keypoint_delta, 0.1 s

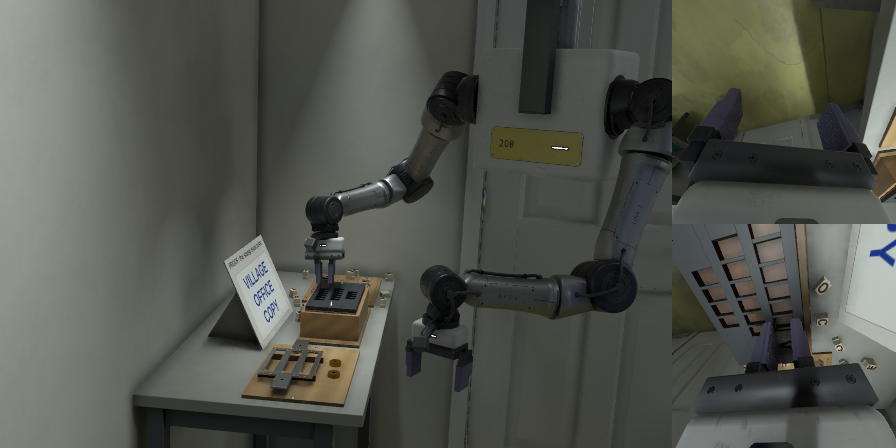R -10 510 1859, 5 99 -15, -99 7 14, 19. L 212 555 1352, 0 100 0, -79 0 62, 94. Base. Camera 612, 1 19 98, 100 -3 0

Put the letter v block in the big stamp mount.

R498501498481501502518499497 L500500500 B500500500
